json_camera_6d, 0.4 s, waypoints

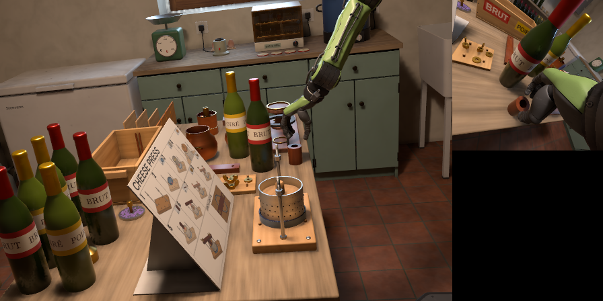R 228 -49 1521, 15 90 41, -83 -11 54, 42, tips 15 18 124, 21 75 126, 4 76 126, -13 76 122. Base. Camera 1408, -12 -92 -37
{"arm": {"position": [0.228, -0.049, 1.521], "rotation": [-0.534, 0.421, -0.733, -0.832, -0.109, 0.543], "gripper": 0.042, "thumb": [0.015, 0.018, 0.124], "index": [0.021, 0.075, 0.126], "middle": [0.004, 0.076, 0.126], "ring": [-0.013, 0.076, 0.122]}, "base": [0.000, 0.000, 0.000]}

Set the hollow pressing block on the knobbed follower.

{"arm": {"position": [0.217, -0.048, 1.537], "rotation": [-0.549, 0.371, -0.749, -0.826, -0.106, 0.553], "gripper": 0.042, "thumb": [0.015, 0.018, 0.124], "index": [0.021, 0.076, 0.125], "middle": [0.004, 0.076, 0.125], "ring": [-0.013, 0.076, 0.122]}, "base": [0.000, 0.000, 0.000]}
